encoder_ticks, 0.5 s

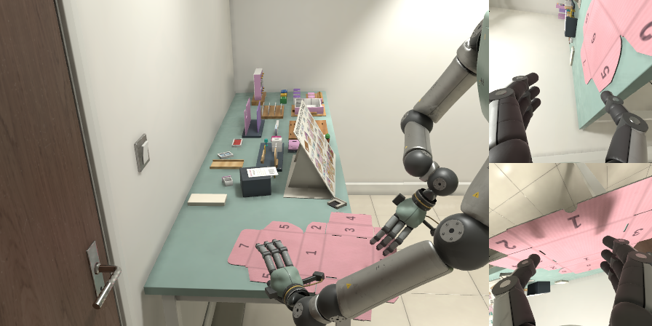R joints 31 22 -88 113 -67 -95 80, 337 -26 67, 58 -2 -82, 21 97 13, 99, tips 0 -59 145, 23 58 147, 0 57 147, -23 58 147. L joints 30 35 -59 49 -10 51 36, 636 194 89, 55 -83 -11, -7 9 -99, 99, tips 0 59 145, 23 -57 147, 0 -57 147, -23 -57 147. Torso joints 885. Base. Camera 429 1162 814, 24 -89 -40, -97 -24 -5
2396,2298,1043,3333,1285,972,2958,99,0,-59,145,23,58,147,0,57,147,-23,58,147,2392,2450,1379,2602,1936,2629,2454,99,0,59,145,23,-57,147,0,-57,147,-23,-57,147,885,0,0,2048

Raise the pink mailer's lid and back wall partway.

2568,2206,770,3230,1354,1084,3116,99,0,-59,145,23,58,147,0,58,147,-23,58,147,2398,2435,1375,2571,1938,2653,2449,99,0,59,145,23,-58,147,0,-58,147,-23,-58,147,885,0,0,2048
